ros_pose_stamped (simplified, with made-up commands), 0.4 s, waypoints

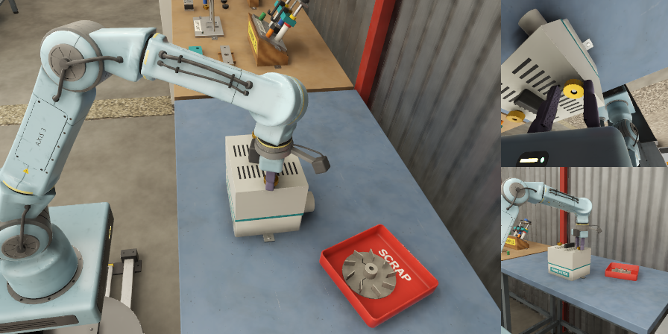R 576 -46 164, 0 0 -100, -34 -94 0, 37. Base. Camera 437 -581 715, 13 72 -68, 99 -15 3
pose: {position: {x: 0.5761, y: -0.0460, z: 0.1638}, orientation: {x: -0.985, y: 0.171, z: -0.001, w: 0.002}}
gripper: {position: 0.0372}
base: {forward: 0.0000, left: 0.0000, turn_left: 0.000}

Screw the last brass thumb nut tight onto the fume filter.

pose: {position: {x: 0.5713, y: -0.0495, z: 0.2052}, orientation: {x: -0.988, y: 0.155, z: -0.001, w: 0.002}}
gripper: {position: 0.0422}
base: {forward: 0.0000, left: -0.0001, turn_left: 0.000}
